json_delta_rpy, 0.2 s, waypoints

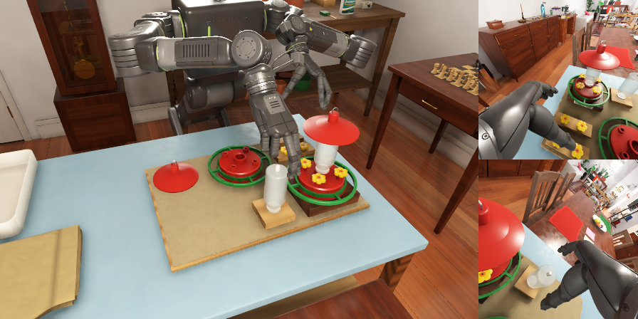R 671 -134 993, 0 0 -100, 100 2 0, 96, tips 15 -12 123, 23 105 124, 7 106 126, -10 40 68, -21 39 61. L 449 87 974, 34 -46 -82, -80 -59 0, 96, tips 15 12 123, 21 -106 124, 4 -106 125, -13 -107 122, -28 -104 102. Base. Camera 1129 -451 1405, -71 35 -61, 43 90 1

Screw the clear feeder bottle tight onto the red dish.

{"right": {"position": {"x": 0.0, "y": 0.1, "z": 0.0}, "thumb": {"thumb_x": 0.1, "thumb_y": -0.1, "thumb_z": 0.0}, "index": {"index_x": 0.2, "index_y": 0.8, "index_z": -0.8}, "middle": {"middle_x": 0.1, "middle_y": -0.1, "middle_z": 0.1}, "ring": {"ring_x": -0.1, "ring_y": 0.1, "ring_z": -1.3}, "little": {"little_x": 0.3, "little_y": 0.0, "little_z": -0.5}}, "left": {"position": {"x": 0.0, "y": 0.1, "z": 0.0}, "grip": 0.89, "index": {"index_x": -4.0, "index_y": 0.0, "index_z": 0.0}, "middle": {"middle_x": 0.0, "middle_y": 43.0, "middle_z": -12.0}, "ring": {"ring_x": 0.0, "ring_y": 33.0, "ring_z": -2.0}, "little": {"little_x": 2.0, "little_y": 18.0, "little_z": 7.0}}}
